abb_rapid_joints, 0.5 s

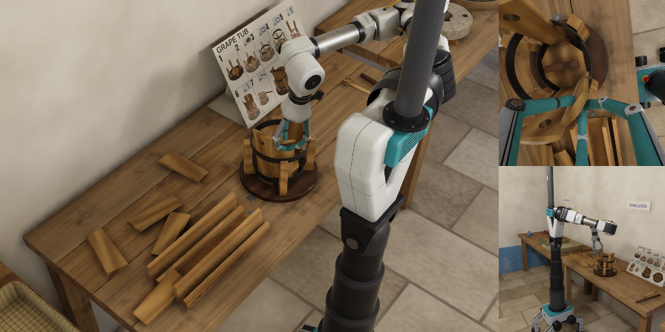R joints 68 61 -84 128 -116 83 110, 377 -189 202, 17 -1 -99, -74 66 -13, 6, tips 0 -18 198, 3 3 197, -6 3 198. Torso joints 522. Base. Camera -389 896 1459, 45 -54 -71, -77 -64 0
MoveAbsJ [67.7,60.5,-83.6,128.1,-116.0,83.5,109.8], vmax, fine, tool0;
g_MoveTo 6.3;
Set_thumb [0.0,-17.5,198.4];
Set_index [2.7,3.2,197.5];
Set_middle [-6.1,3.5,197.5];
Set_torso [522.1];
Set_base [0.0,0.0,0.0];

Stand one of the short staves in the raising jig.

MoveAbsJ [67.1,61.8,-83.2,126.4,-113.8,81.1,106.9], vmax, fine, tool0;
g_MoveTo 9.4;
Set_thumb [0.0,1.1,191.8];
Set_index [-12.5,-16.6,186.5];
Set_middle [7.9,-7.4,190.6];
Set_base [0.0,-0.1,0.0];
